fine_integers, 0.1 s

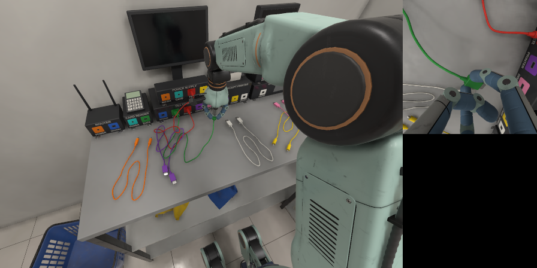R 523 -38 76, 11 -5 -99, 90 -43 12, 22, tips 0 28 102, 14 0 144, -14 0 144. Base. Head -21 47. Camera 90 182 490, 64 -24 -73, -35 -94 0
52344,-3809,7550,25701,16258,957,2150,0,2843,10219,1414,42,14443,-1367,13,14436,0,0,0,-3603,8199

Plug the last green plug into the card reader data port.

51647,-829,9650,23089,19941,1173,654,0,2850,10212,-978,-215,13149,1024,-182,13146,-3,2,1,-3596,8199
